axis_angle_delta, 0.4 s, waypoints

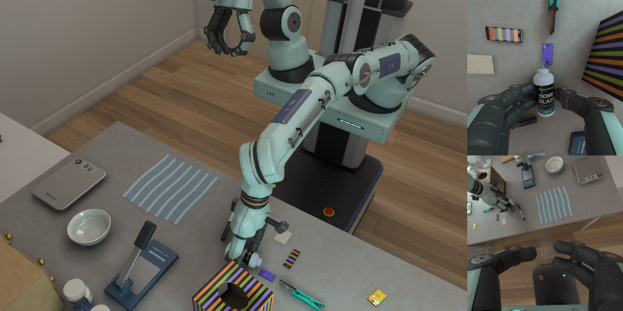R 497 -152 305, 40 13 -91, -22 -95 -24, 26, tips 0 -25 159, 15 23 160, -15 23 160. L 833 117 26, 14 -5 -99, 99 11 13, 32, tips 0 27 176, 15 -27 178, -15 -27 178. Camera 1286 394 843, -60 -40 -69, -56 83 0

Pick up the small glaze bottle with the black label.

right position: 0.0 0.0 0.0; gripper: 2.6; thumb: 0.0 0.0 0.0; index: 0.0 0.0 0.0; middle: 0.0 0.0 0.0
left position: 0.0 0.0 0.3; rotation: -0.49 -0.86 -0.14 0.2; gripper: 1.7; thumb: 0.0 -0.4 -0.1; index: 0.0 0.1 0.0; middle: 0.0 0.3 -0.1
